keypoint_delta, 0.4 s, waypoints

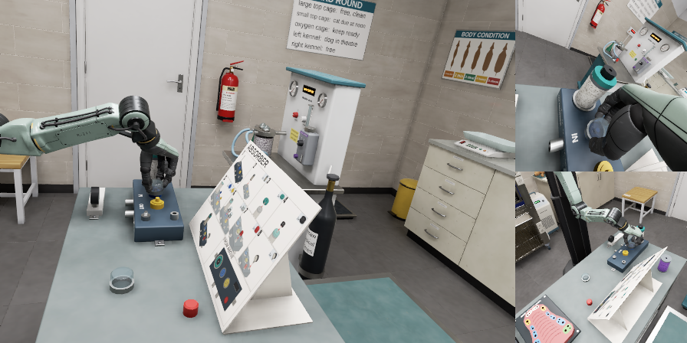R -243 439 1012, 1 100 0, 40 0 92, 37, tips 20 27 148, 31 83 150, 8 83 150, -13 51 67. Base. Camera 524, 5 33 94, 99 -15 0

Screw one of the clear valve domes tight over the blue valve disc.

R500507500502501517501500484t502522494i499489497m499489496r500500500 B500500500
